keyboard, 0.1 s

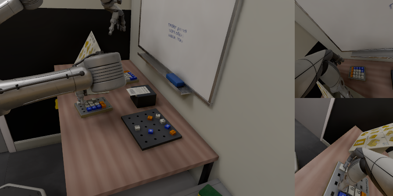R -295 579 882, 5 99 -10, -47 12 87, 12, tips 16 31 122, 18 70 123, 7 47 79, -10 43 71. L -141 265 1132, 0 100 0, -38 0 -92, 104, tips 9 10 133, 25 -112 135, 6 -113 135, -11 -113 131. Base. Camera 1379, 4 51 86, 100 -8 0

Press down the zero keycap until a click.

R> f6 s1
